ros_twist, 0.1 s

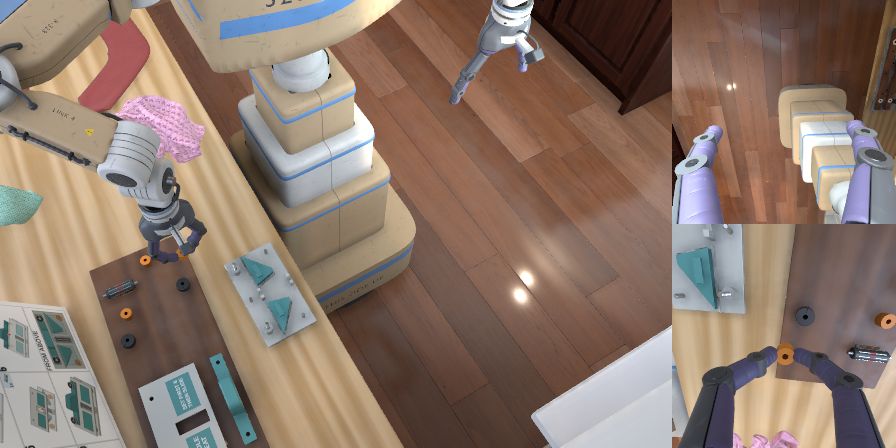R 292 -402 793, 0 0 -100, 4 -100 0, 14, tips 0 -14 146, 0 16 146. L 356 199 972, 0 0 -100, 0 -100 0, 126, tips 0 75 146, 0 -74 147. Base. Camera 885 -406 1778, -44 24 -86, 50 87 -1

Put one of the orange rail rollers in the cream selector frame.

right_twist: {linear: {x: 0.188, y: 0.136, z: 0.027}, angular: {x: 0.01, y: -0.01, z: 0.11}}
right_gripper: {position: 0.001}
right_thumb: {thumb_x: 0.000, thumb_y: 0.000, thumb_z: 0.000}
right_index: {index_x: 0.000, index_y: 0.000, index_z: 0.000}
left_twist: {linear: {x: 0.000, y: 0.000, z: 0.000}, angular: {x: 0.00, y: 0.00, z: 0.00}}
left_gripper: {position: 0.126}
left_thumb: {thumb_x: 0.000, thumb_y: 0.000, thumb_z: 0.000}
left_index: {index_x: 0.000, index_y: 0.000, index_z: 0.000}
cmd_vel: {linear: {x: 0.000, y: 0.000}, angular: {z: 0.00}}
